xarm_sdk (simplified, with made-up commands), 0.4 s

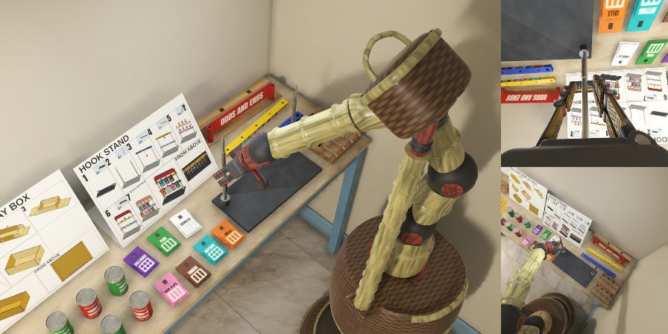R 480 324 173, 52 11 -85, -22 98 -1, 38. Base. Camera -422 840 1481, 52 -35 -78, -54 -84 1
arm.set_servo_cartesian([479.7, 324.1, 172.8, -179.2, 32.1, -167.0])
arm.set_gripper_position(243)
base.move(0.0, 0.0, 0.0)

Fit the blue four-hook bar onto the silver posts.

arm.set_servo_cartesian([441.7, 301.0, 187.4, -181.5, 29.9, -176.7])
base.move(-0.2, 0.1, 0.0)
